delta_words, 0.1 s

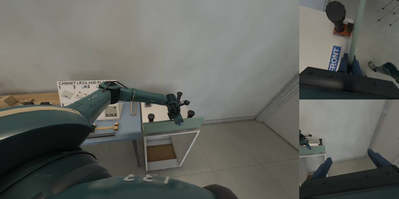R 474 267 -137, 33 12 94, 89 -38 -26, 110. L 190 527 409, 38 93 5, 12 0 -99, 12. Base. Head 33 39. Camera 1333, 0 63 78, 100 0 0

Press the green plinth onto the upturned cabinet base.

R right 0 L tipaway 0 close 11 B500500500
